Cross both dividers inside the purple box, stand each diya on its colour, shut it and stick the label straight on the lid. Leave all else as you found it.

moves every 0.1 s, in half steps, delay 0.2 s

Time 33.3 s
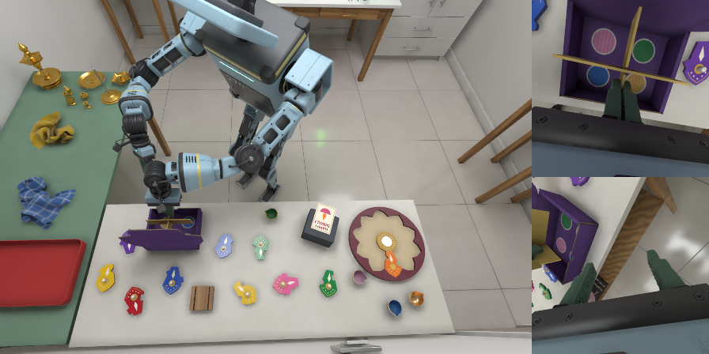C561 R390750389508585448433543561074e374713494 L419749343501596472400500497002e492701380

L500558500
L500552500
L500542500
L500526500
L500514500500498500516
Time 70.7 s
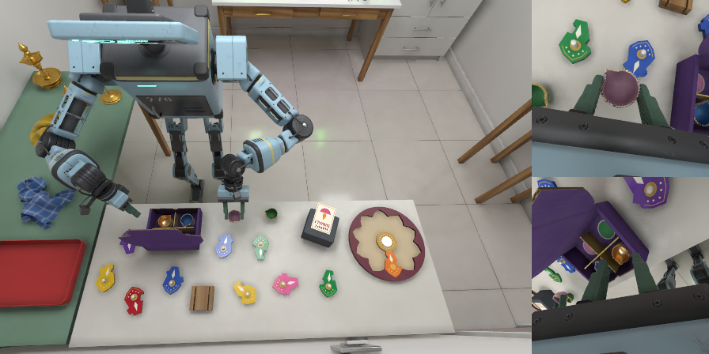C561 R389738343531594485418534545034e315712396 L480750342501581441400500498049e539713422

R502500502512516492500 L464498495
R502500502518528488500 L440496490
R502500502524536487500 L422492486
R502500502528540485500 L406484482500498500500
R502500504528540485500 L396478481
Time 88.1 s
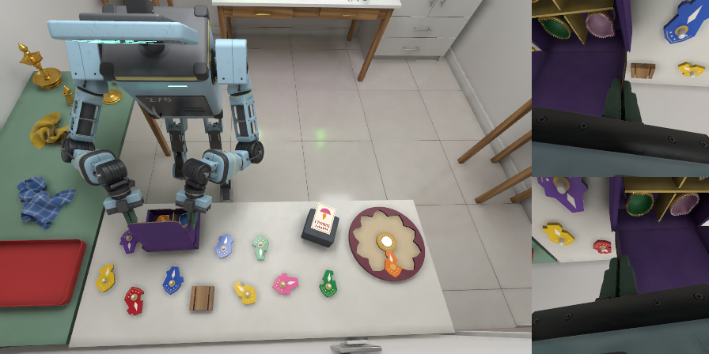C561 R394738329517574435596503529002e324728403 L442737329488574434597496478002e491739413

R505528530456526491500e499548558 L491524530454474509500
R501532530450510495500e476540563 L495528532450490505500
R497536528448498501500e462532567 L499532530446502501500
R495534526452492505500e464524563 L501532526450510497500
R496530518462492505500e473514547 L501528520460512493500
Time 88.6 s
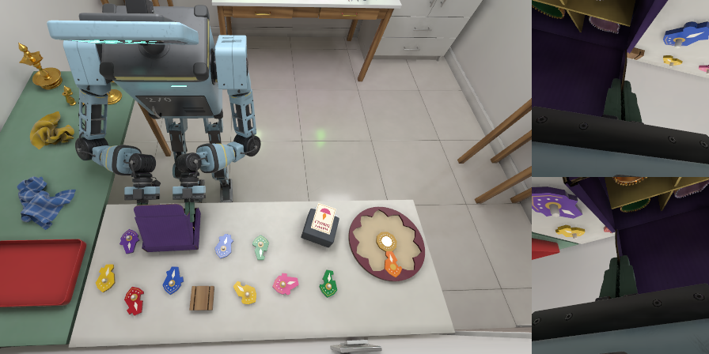C561 R396745337503541409600498503002e327741416 L439743336505541409600500505002e488751431

R498522510474494505500 L500520512472510495500
R498512504488496504500 L498512506486506498500
hold
R500502498 L498502502
hold
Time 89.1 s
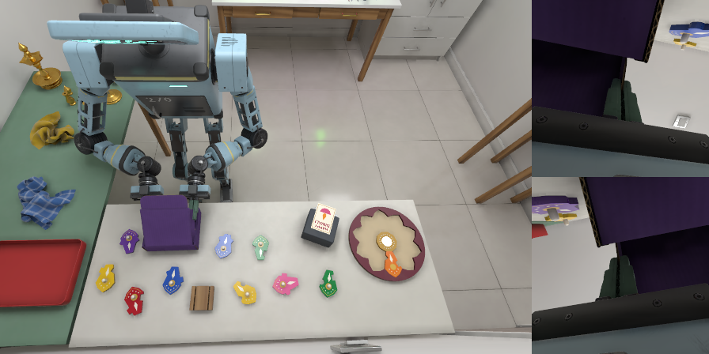C561 R395750341507516402600504508002e321745427 L440748340500516401600496499002e496754445

R500502498500498500514
hold
hold
R500498500
hold
hold
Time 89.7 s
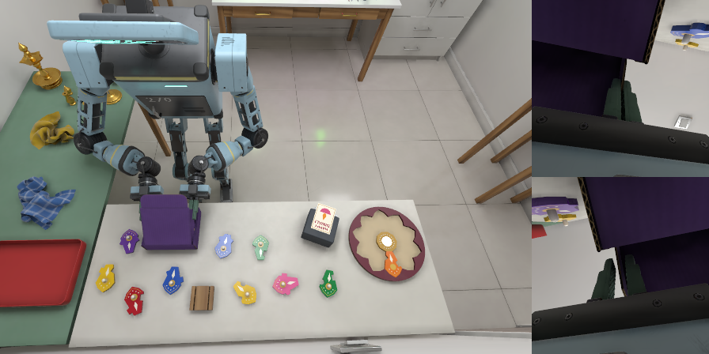C561 R395750340508516402600504509016e320745427 L440749340499516401600496498002e496754445

hold
R499496520
R497494542
R496490564e481506530
R498484574500496504500e475500529
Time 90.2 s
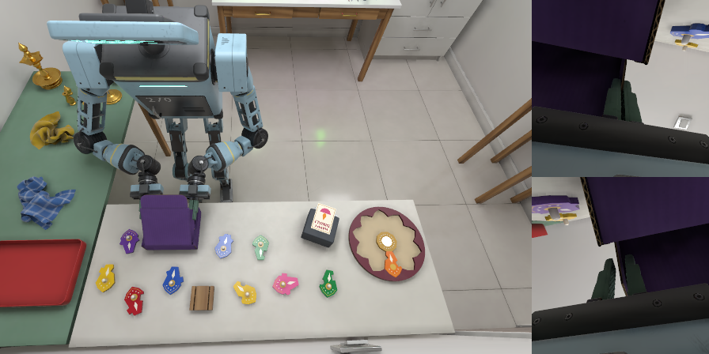C561 R395749343508516402600504509016e320745428 L440749340499517401600496498002e496754445

R508470568496480514500
R519452552489464526500
R525430539477460531500
R529408527465464531536e459460471
R532388513453478531500e485472460
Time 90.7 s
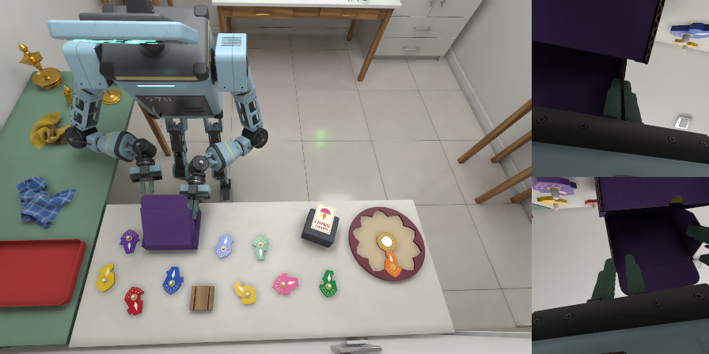C561 R397741360524513404595518526016e311742433 L440749340499517401600496498002e496754445

R532378497447494529500e515484452 L500500500
R534380481451506535500e538488439
R533392469461514543500e548482425
R531426459483514550500e546470419
R529460457505510554500e540456419
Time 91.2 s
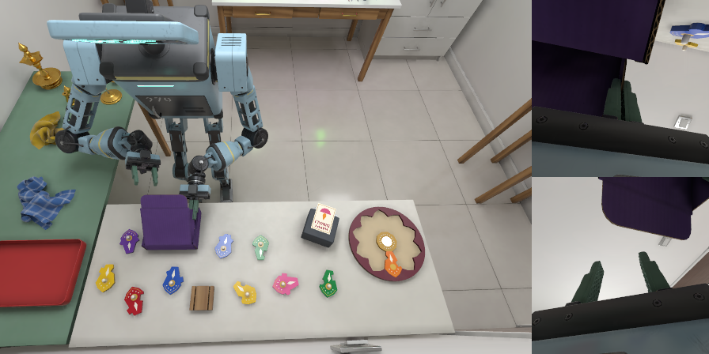C561 R405711360534483408580557519052e309735422 L440749340499517401600496498002e496754445

R523488461521506557500e534448425
R519510466529502557500e528444435
R517522470535498555500
R515528472539496551500
R511534474541494549500
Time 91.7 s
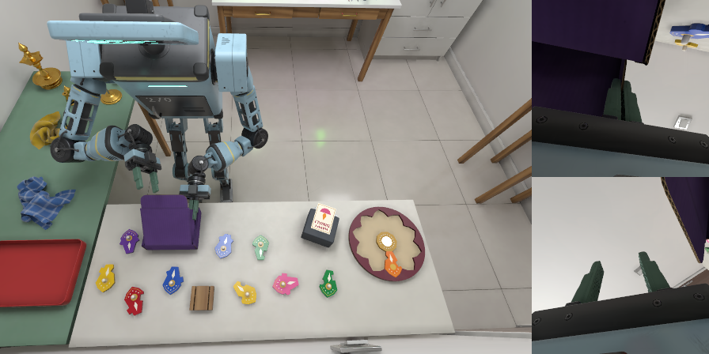C561 R412705349532511406542587525052e320724401 L440749340499517401600496498002e496754445

R511536478541492549500
R508536482541490547500
R506536486541490543500
R504540498533490535500
R504542512523492525500
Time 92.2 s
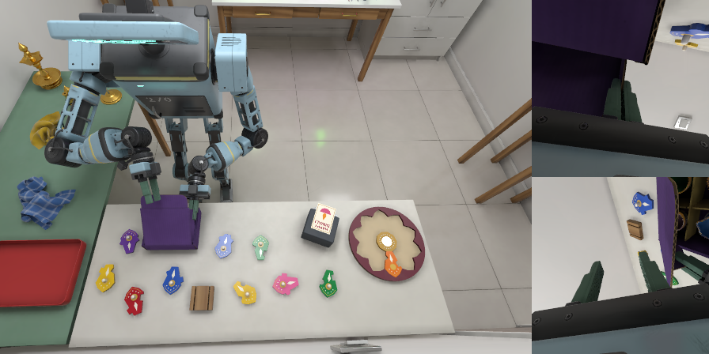C561 R414714343523557421499581558052e328710389 L440749340499517401600496498002e496754445

R501548524
R499552528502500504500
R498558518494500500500e486528516
R496566502492500498500e482528520
R496562486492502498500
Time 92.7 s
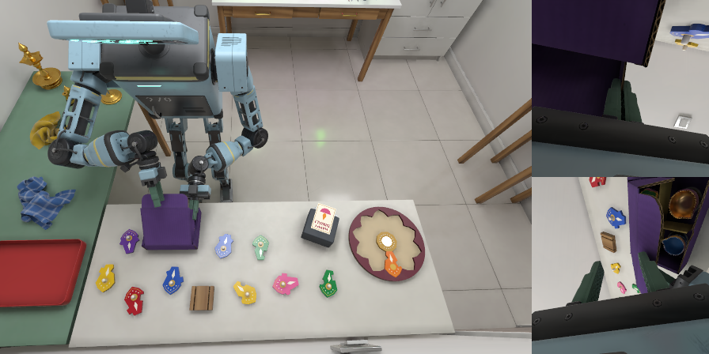C561 R415725348516569430485572568051e332709387 L440749340499515401600496498002e496754445

R496546482492502500500
R498518496498500500500
R498492506502500500500
R500474510504500500500
R500470508
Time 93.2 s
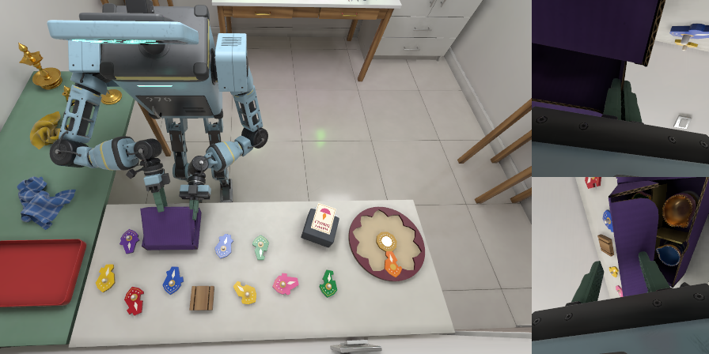C561 R415734347517566427485575564052e330714391 L440749340499516401600495498002e496754445

R502478504502500500500
R500490500 L500500502498502502500
hold
hold
L500502500498500502514
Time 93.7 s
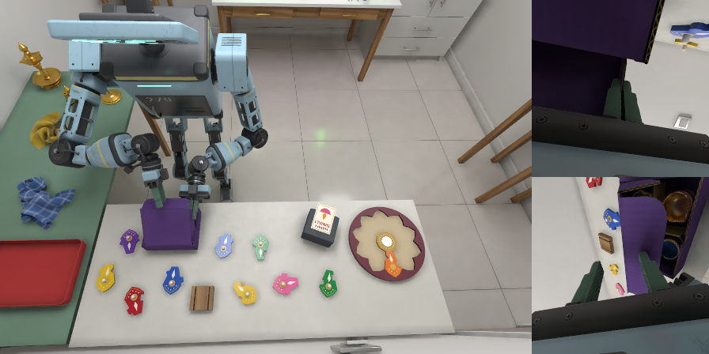C561 R415729348517568428485574566052e331711389 L440749340499516401600496498002e496754445

hold
L500500502
L500500500500502500500
L500500500
hold
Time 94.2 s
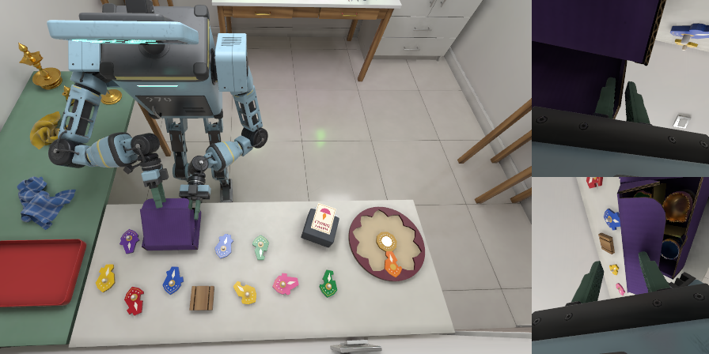C561 R415729348517568428485574566052e331711389 L440749340499516401600496498016e496754446

hold
L500496518
L501494540
L502490564e517504540
L504488570504504496500
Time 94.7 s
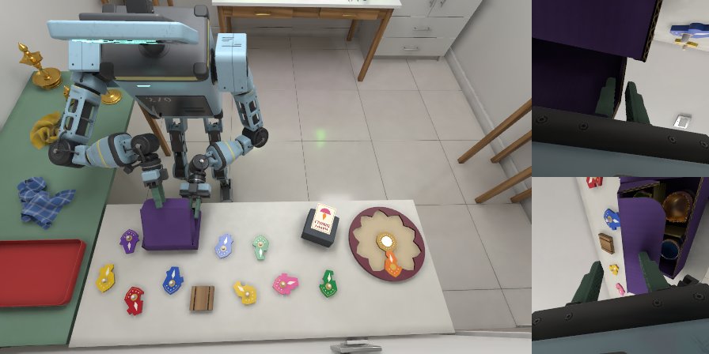C561 R415729348517568428485574566052e331711389 L440748343498516401600496498016e497754446

L503494548514520488500
L504504516522538483500
L506508498529548477500e606440435
L506508494531550475540e606422419
L506506496531552473540
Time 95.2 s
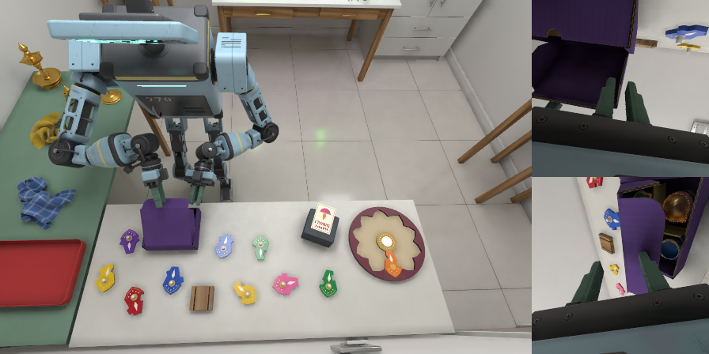C561 R415729348517567428485574566052e331711389 L440747354482528406597488478016e509751451

L508506500529552473540
L512506500527552471540
L516506498527552471538
L518506492527552471500
L518506484525552471500
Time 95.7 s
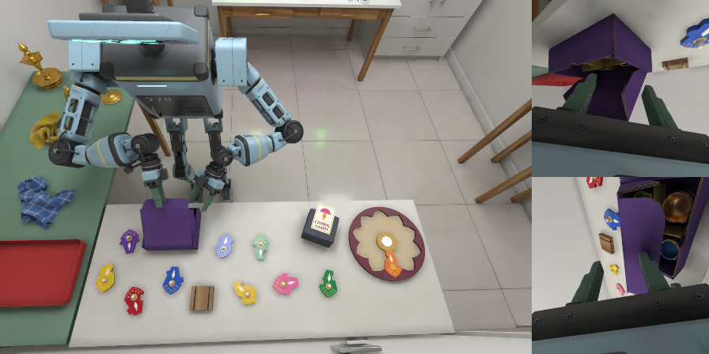C561 R415729348516568428485574566052e331711389 L443749354455559433571478433073e532728431

L517508472527552473500
L515512460529552477500
L509512448528552483500
L505514446526548487500
L503510456520536493500
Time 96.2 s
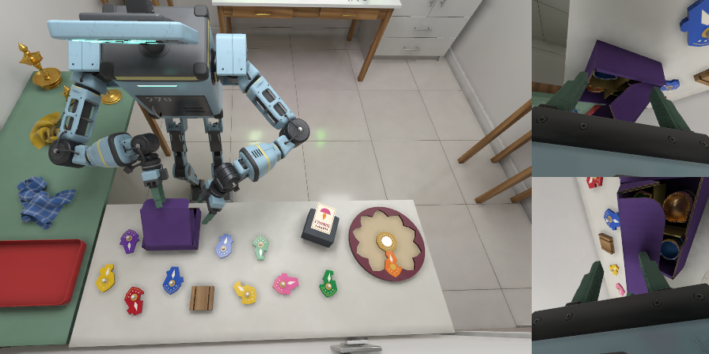C561 R415729348516568428485574566052e331711389 L448751347449582474527487405090e535709414

L503508468514524496500
L502504484508512498500
L500502494502504498500
hold
hold
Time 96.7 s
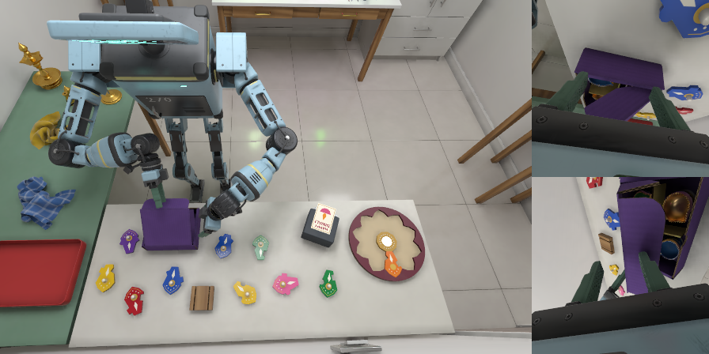C561 R415729348516568428485574566052e331711389 L448753338450586500502500400090e522706401

L490506500500498500500
L482512500
L478516499500496500500
L480518499
L484518500
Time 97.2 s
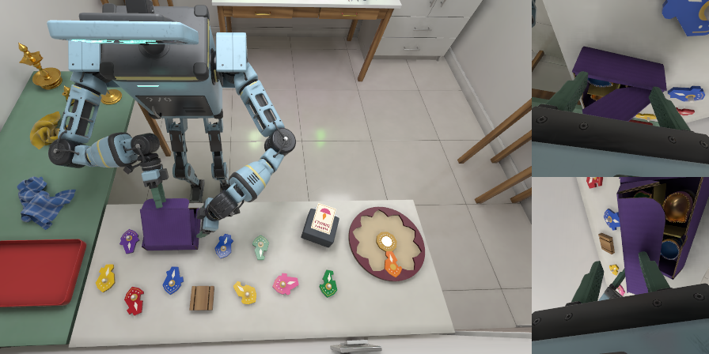C561 R415729348516568428485574566052e331711389 L446754338450587499503500400090e520706400

L490516500
L496510500
hold
L500500498
hold
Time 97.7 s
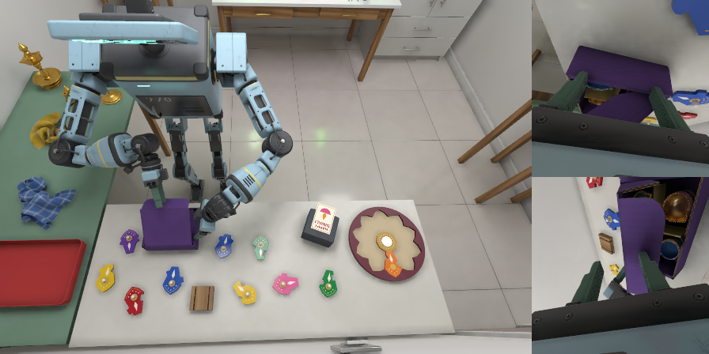C561 R415729348516568428485574566052e331711389 L443758338450587498504500400090e518709399

L500500500
L500506500
L500512500
L500516500
L500518500
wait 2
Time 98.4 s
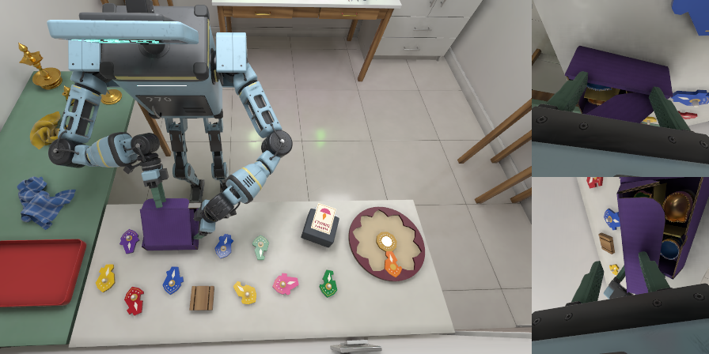C561 R415729348517567428485574566052e331711389 L443758338449586498504500400090e517709400

R530502499500502500500 L500520500
R556502501502504500500 L500524500
R564510500504502500500
R552522493504500500500
R532532489504500500500
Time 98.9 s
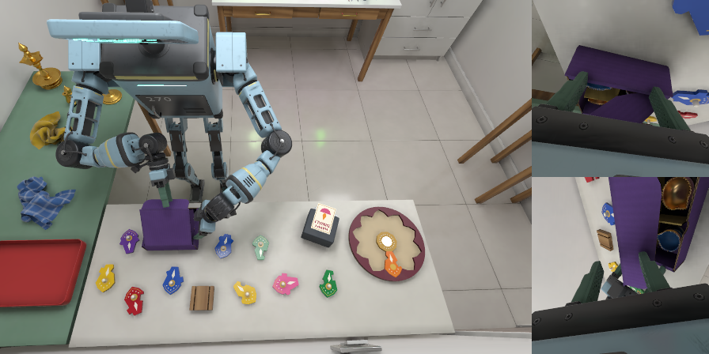C561 R422729349515568428486573567052e337712388 L443758338449586498504500400090e517709400

R514534488504500500500
R506528486
R502522482
R500514486
hold
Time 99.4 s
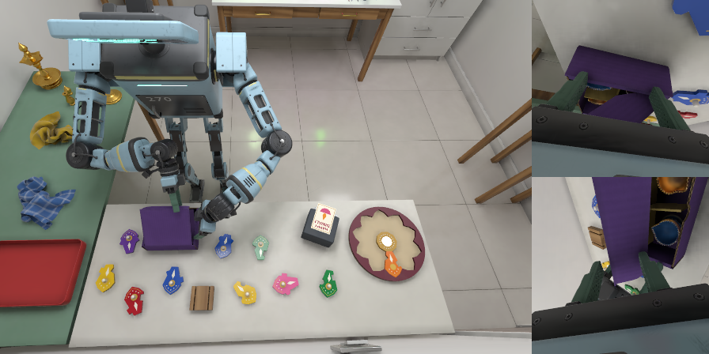C561 R428737347514570431485571569052e344714388 L443758338449586498504500400090e517709400

hold
R498502494500500500479
hold
hold
hold
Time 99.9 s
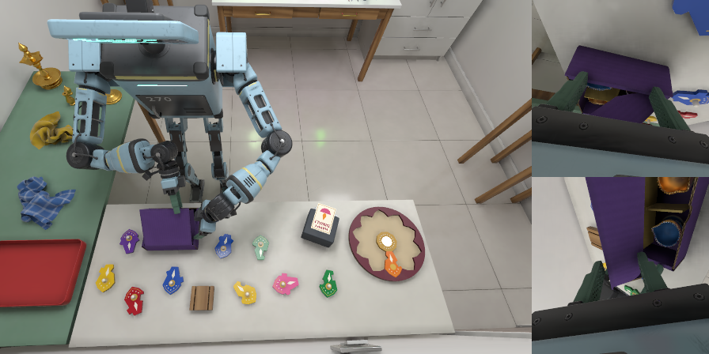C561 R428738346515571431485571569042e344715388 L443758338449586498504500400090e517709400

R498504496
R498516500496500498500
R496528506492500498500
R496536510490500500500e488516510
R496536510490500500500
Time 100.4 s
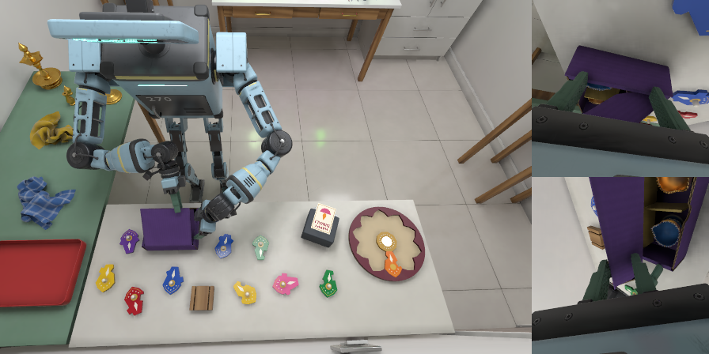C561 R428739347515569429486572568032e344715389 L443758338449586498504500400090e517709400

R498538510488500498500
R498540510488500498500
R498538508488500498500
R496536506490500500500
R496526500494500500500
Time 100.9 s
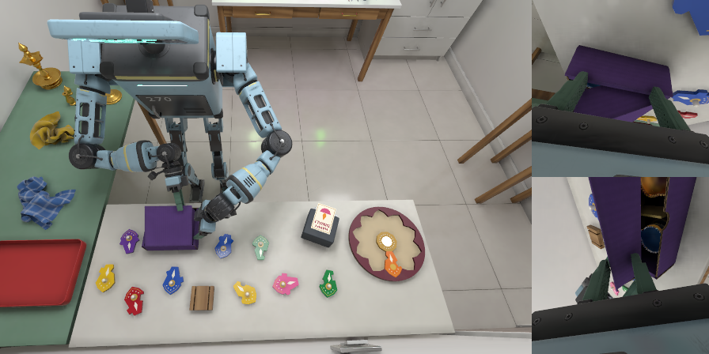C561 R428747352517561422488580559032e341721392 L443758338449586498504500400090e517709400

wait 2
L502526500
hold
R496510496502502502500
R496516498506502502504
R494516502518502504500
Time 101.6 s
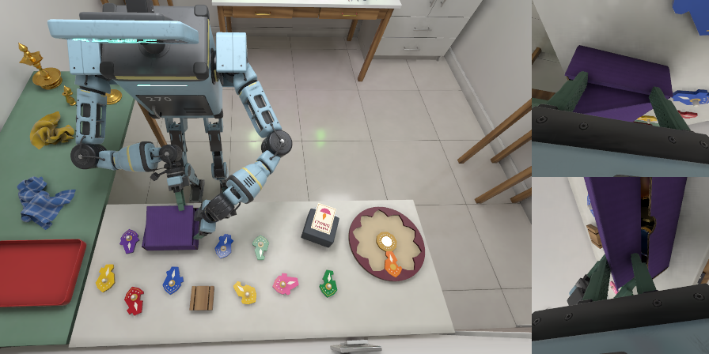C561 R428751353518557420488582556032e340724394 L443758338448586498504500400090e517709400

R490508504530500507500
R492500506536500509500
R496498506536500509500
R500502508532500507500
R500506506526500505500
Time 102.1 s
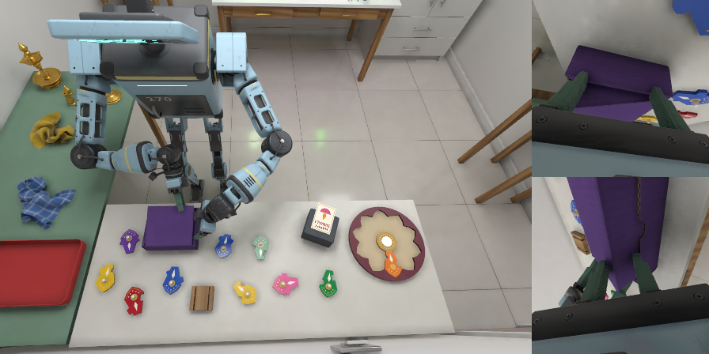C561 R426753355514572432485569570036e341722393 L443758338448586498504500400090e517709400

R500514506514500502500e504494496
R500518502
R500516500
hold
hold
